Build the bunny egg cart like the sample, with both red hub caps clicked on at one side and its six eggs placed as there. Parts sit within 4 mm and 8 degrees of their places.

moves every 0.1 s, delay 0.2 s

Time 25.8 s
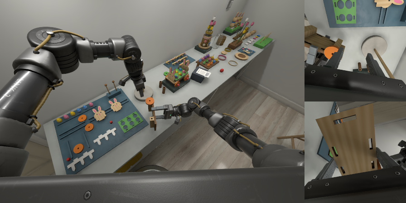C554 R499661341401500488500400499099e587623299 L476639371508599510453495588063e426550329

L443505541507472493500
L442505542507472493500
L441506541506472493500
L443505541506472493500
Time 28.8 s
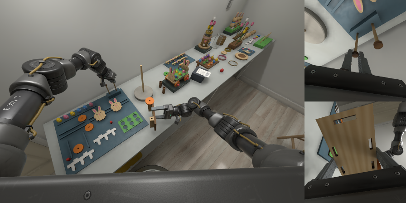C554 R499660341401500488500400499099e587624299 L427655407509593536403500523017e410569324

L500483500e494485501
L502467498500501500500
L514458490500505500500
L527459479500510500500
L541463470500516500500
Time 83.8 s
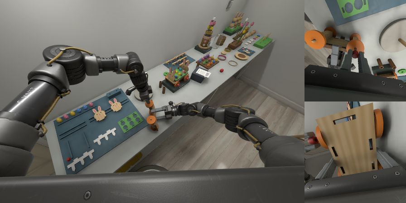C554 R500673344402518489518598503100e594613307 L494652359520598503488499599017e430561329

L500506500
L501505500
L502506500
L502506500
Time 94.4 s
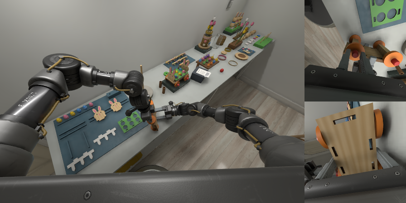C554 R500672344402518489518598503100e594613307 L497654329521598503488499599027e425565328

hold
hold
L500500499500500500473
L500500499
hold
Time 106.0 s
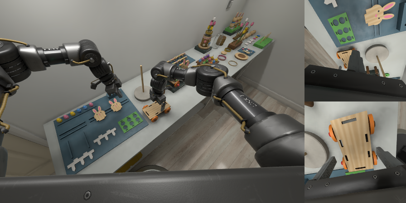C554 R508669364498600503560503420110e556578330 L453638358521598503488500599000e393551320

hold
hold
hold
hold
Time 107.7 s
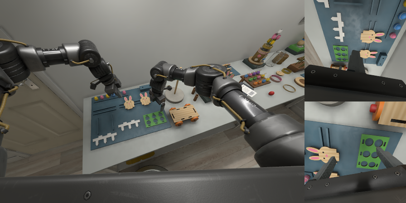C554 R507669364498600503560503420110e555578330 L452638357521598503488500599000e393551319

B500500584
B500500582
B500500579
B500500574
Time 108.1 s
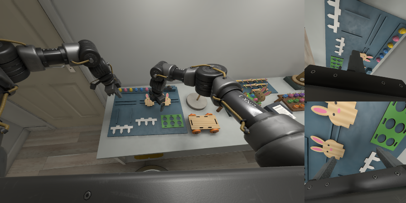C554 R507669364498600503560503420110e555578330 L452638357521598503488500599000e393551319

B500500568
B500500561
B499500553
L502500500 B499500543
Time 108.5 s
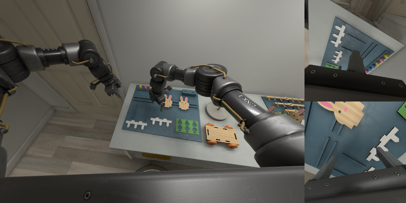C554 R508669364498600503560503420110e555578330 L452638357521598503488500599000e393551319

R502500500 B500500532
B500500523
R502500500 L502500501500501500500 B500500512
R502500500 L502500501
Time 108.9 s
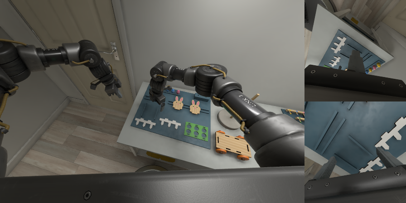C554 R508669364498600503560503420110e555578330 L453638357521598503488500599000e393551319

hold
hold
hold
hold
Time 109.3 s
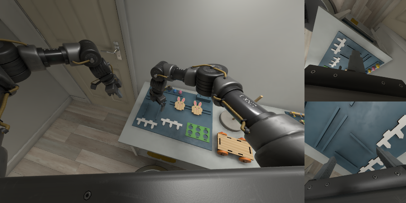C554 R508669364498600503560503420110e555578330 L453638357521598503488500599000e393551319

R500500499500498500460
R503501496501488499460
R506501493502477498460
R508501490503466497460
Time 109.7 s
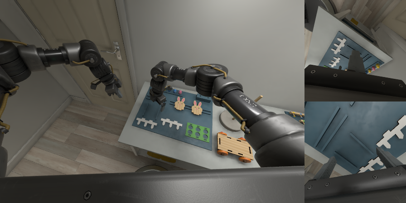C554 R508669363498600503564503423105e556578330 L453638357521598503488500599000e393551319

R509502489503461496460
R510502488503458496462
R510502488503458496500
R510502488503457495500
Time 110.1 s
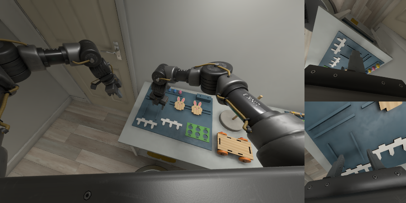C554 R512670359501600507592502462047e561575331 L453638357521598503488500599000e393551319

R510502488503457495500
R510502488502458494500
R510502487501458493500e504488502
R509502488502458493500e502488502
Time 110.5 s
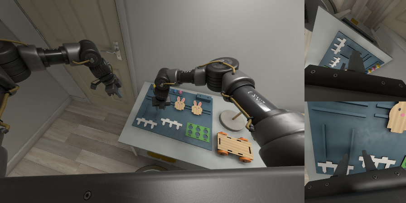C554 R515671355502599511598496518038e565572332 L453638357521598503488500599000e393551319

R509502489502458493500e503488502
R510503488502459493500e501489502
R510502488501458492500
R510502487501459491500
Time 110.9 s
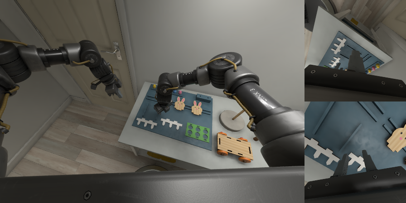C554 R519672350504599516572486568038e566568333 L453638357521598503488500599000e393551319

R509502488501458491500
R510502488500459490500e501499500
R510502488500458490500e503500500
R510502487500459490500e506506499
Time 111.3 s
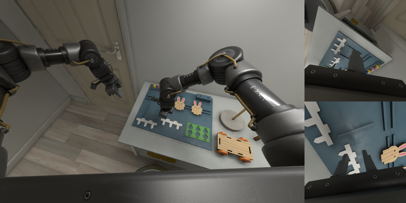C554 R523672346506598520524479595038e565564333 L453638357521598503488500599000e393551319

R510502488500459490500e505505499
R509502488500459489500e508508499
R510503488500459488500e504507499
R510503488500459487500e502507499
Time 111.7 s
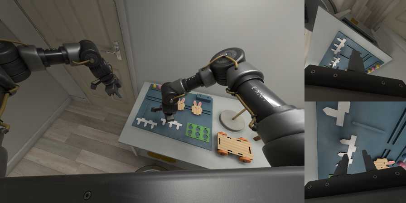C554 R527673341508597524468480592038e567566333 L453638357521598503488500599000e393551319

R510502488499459487500e502506499
R509502488499459487500e499504499
R509503488499461487500
R507507491500469490500
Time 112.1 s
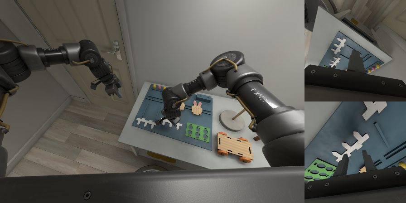C554 R530674336510595528421490561038e569568332 L453638357521598503488500599000e393551319

R505511494500478493500
R503510496500488496500
hold
hold
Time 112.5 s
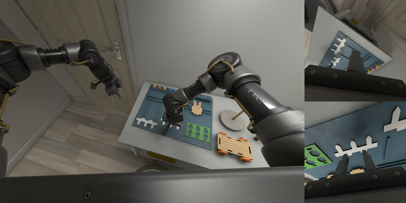C554 R533677334510594531405500532038e567570332 L453638357521598503488500599000e393551319

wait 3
R500500501
R501500501
hold
hold
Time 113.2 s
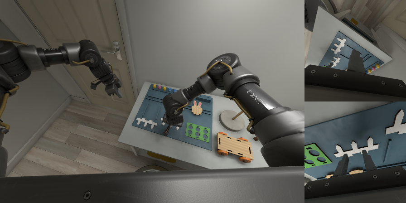C554 R533678334510594531405500531038e567570332 L453638357521598503488500599000e393551319

hold
R500510499
R499521499501499499500
R500526499
R499522500
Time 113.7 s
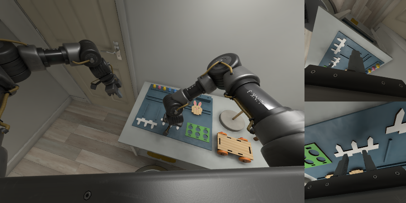C554 R533680333510594531405500532038e566573332 L453638357521598503488500599000e393551319

R500512500
hold
R500500500
hold
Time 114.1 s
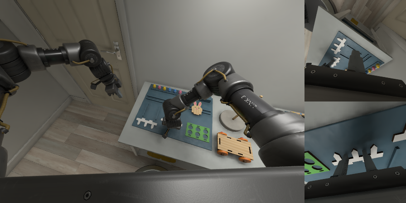C554 R533687333511594532405500531038e565578330 L453638357521598503488500599000e393551319

hold
R500500500500500500462
hold
hold
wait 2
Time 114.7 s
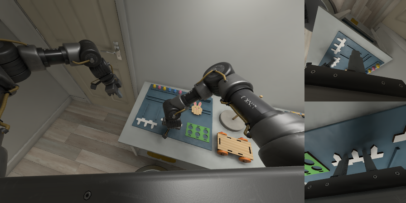C554 R533687333511594532405500531030e565578330 L453638357521598503488500599000e393551319

hold
R501490500501501501500
R503473501501503501500e511487503
R512465508503512504500e526484503
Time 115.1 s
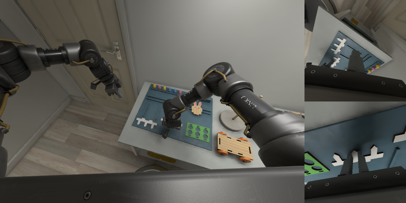C554 R533687333511594532405500531015e566577331 L453638357521598503488500599000e393551319

R526471517507524509500
R537482524510534513500
R543488527512538515500
R543490528512539515500
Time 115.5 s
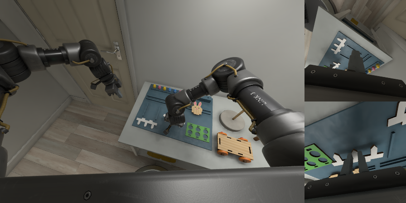C554 R539676338510593536414491549015e579572331 L453638358521598503488500599000e393551320

R542491526512538515500
R542490520512538515500
R543491509513538516500
R543491494513537518500
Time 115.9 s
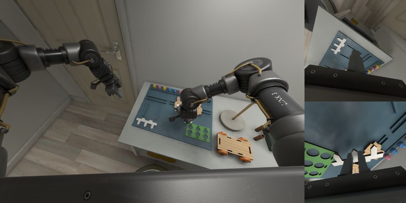C554 R555672348513589544453466582015e597571326 L453638357521598503488500599000e393551319

R544491479514536520500
R544490469514535521500
R543490464514535521500
R538491467512531518500
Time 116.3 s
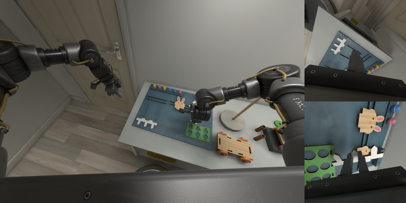C554 R572668344515584552506446584015e616574316 L453638357521598503488500599000e393551319

R529494475509523514500
R521496483507516510500e526499475
R517497486506514508500e526500475
R515497486505513508500e528500469
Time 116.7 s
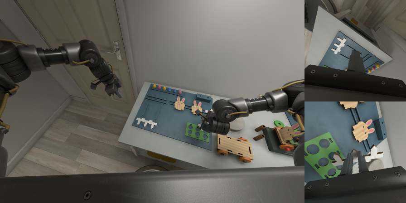C554 R585665333517579558548441565015e630575304 L453638357521598503488500599000e393551320

R514496486505512508500e531495464
R511496490504508506500e523489473
R505496496e511490487
R500497501e502495497
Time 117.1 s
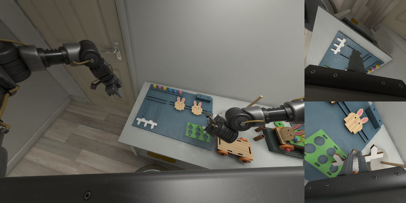C554 R592665328520577560564443552015e641574293 L453638357521598503488500599000e393551319

Re499499500
hold
hold
hold
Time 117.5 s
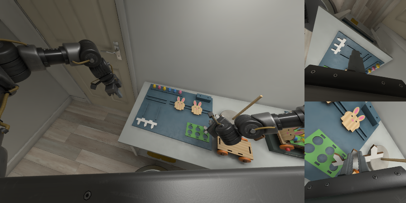C554 R592664327519577561566444550015e642573292 L453638357521598503488500599000e393551319

hold
hold
hold
Re504507489
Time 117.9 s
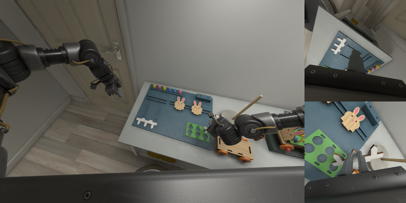C554 R592664328519577561566444550015e641573292 L453637357521598503488500599000e393551320

Re508514479
Re510518473
Re509518474
Re507517476
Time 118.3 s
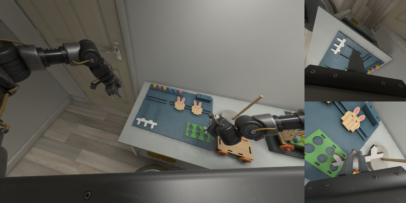C554 R592664327520577561566444550015e644577286 L453638357521598503488500599000e393551319

Re505516477
Re504516477
Re503516478
Re502516479
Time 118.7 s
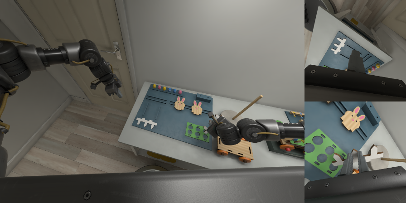C554 R592664327519577561566444550015e647583277 L453638357521598503488500599000e393551319

Re501515480
Re500516479
R499499501e499517480
Re498517480
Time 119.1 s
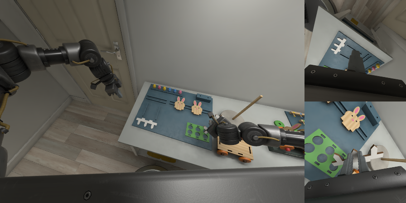C554 R592664327519577561566444550015e648590269 L453638357521598503488500599000e393551319

Re497517480
Re496517479
Re495518479
Re494519478
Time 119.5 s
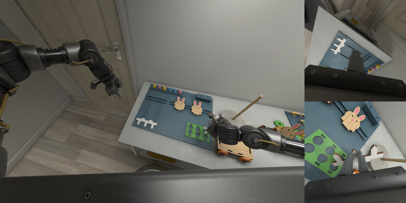C554 R592664327519577561566444550015e647596260 L453638357521598503488500599000e393551319

Re493520477
Re491521477
Re489523476
Re486524476
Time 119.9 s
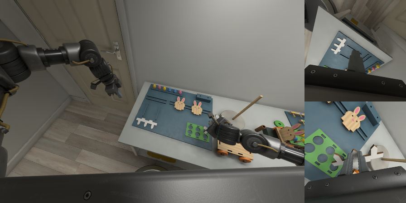C554 R592664327519577561566444550015e644604252 L453638357521598503488500599000e393551319

R501498500501501500500e487520477
R508497494503506505500e499502482
R517495487506511509500e512484488
R524492483508515513500e518475486
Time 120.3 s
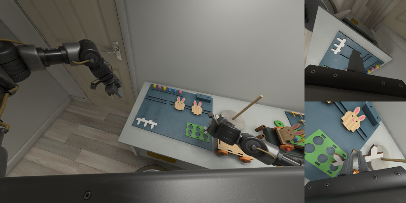C554 R592664327519577561566444550015e640611243 L453638357521598503488500599000e393551319

R531492475511521518500e518472476
R540490469514527523500e519465469
R545492464515531525500
R547494464516531526500
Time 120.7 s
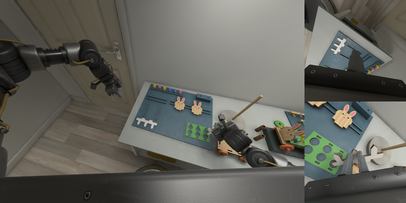C554 R602661319518573565586456526015e648599235 L453638357521598503488500599000e393551319

R545500468517530525500
R542505474517527522500
R532514487514519515500
R519519502511510506500
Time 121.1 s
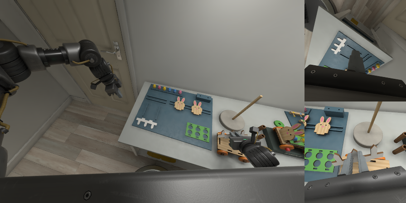C554 R619660306522565572598487482015e654585228 L453638357521598503488500599000e393551319

R508516507507503501500
hold
hold
hold
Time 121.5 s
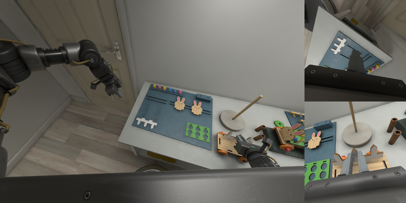C554 R626665306526557578595500469015e651590224 L453638357521598503488500599000e393551319

R500501501
R500503502
R501504504
R501505504
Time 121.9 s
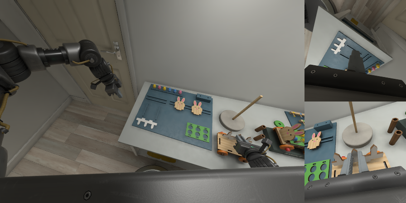C554 R626666306526557578595500469015e651590224 L453638357521598503488500599000e393551319

R501504504
R501504504501500500500
R501504504
R501503503502500500500
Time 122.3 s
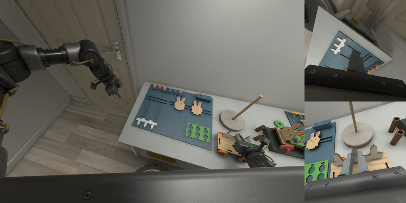C554 R627668308526557578595500469015e651591225 L453638357521598503488500599000e393551319

R500502502503500499500
R500502500507500498500
R500502498510500497500
R499501496512500496500
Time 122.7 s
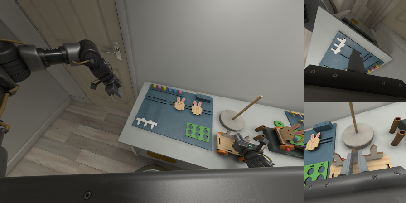C554 R627669309526553580595500469015e649595223 L453638357521598503488500599000e393551319

R499501496511500496500
R499502496510500496500
R499502497509500497500
R499503497507500498500
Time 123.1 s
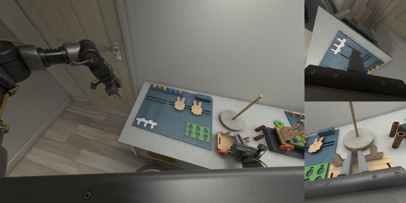C554 R626669307528540587595500469015e643603217 L453638357521598503488500599000e393551320

R499503498
R500503499
R500502500
hold
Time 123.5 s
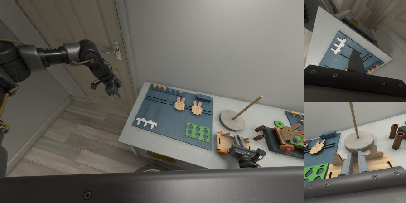C554 R626670306529533590595500469015e640606215 L453638357521598503488500599000e393551319

hold
R500501500499500500515
hold
hold
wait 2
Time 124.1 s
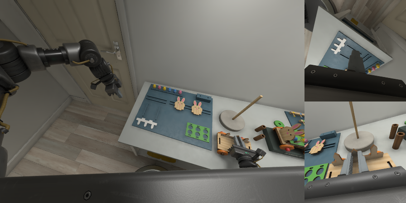C554 R626670307529533590595500469015e640606215 L453638357521598503488500599000e393551319

hold
hold
hold
hold
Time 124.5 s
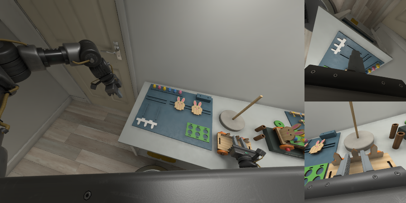C554 R626671306529534590595500469030e640606215 L453638357521598503488500599000e393551319

R499495495
R496488488
R494477481
R493468480e507481484
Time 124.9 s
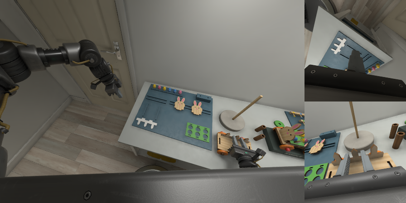C554 R626670305529534590595500469030e641605214 L453638357521598503488500599000e393551319

R494466483e506480484
R495470487
R497479493
hold
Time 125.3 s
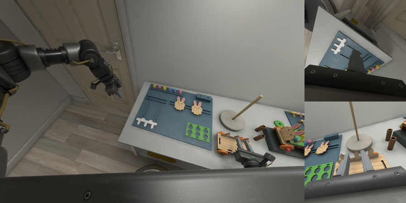C554 R623658298529534589595500469030e644598209 L453638358521598503488500599000e393551320

hold
R501500500
hold
hold
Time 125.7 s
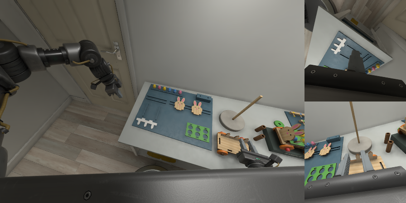C554 R623655297529534590595500469030e644596208 L453638357521598503488500599000e393551319

R498501500
R494503502500499501500
R488506505500498502500
R482509507500497504500
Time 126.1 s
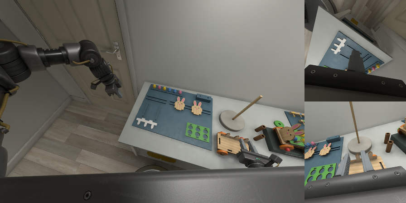C554 R622655297529534590595500470030e644597208 L453638357521598503488500599000e393551319

R475512510499495505500
R468514513499493506500
R460516515499492507500
R452517517499491508500e489523511
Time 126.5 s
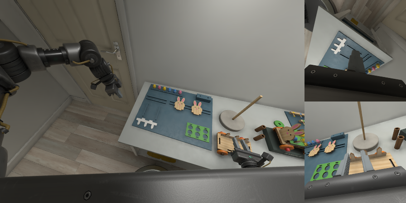C554 R613659301521536591597505475030e641602209 L453638357521598503488500599000e393551319

R443516520499489509500
R435515523499486510500
R427513525499484511500
R418510525500482512500e482529526
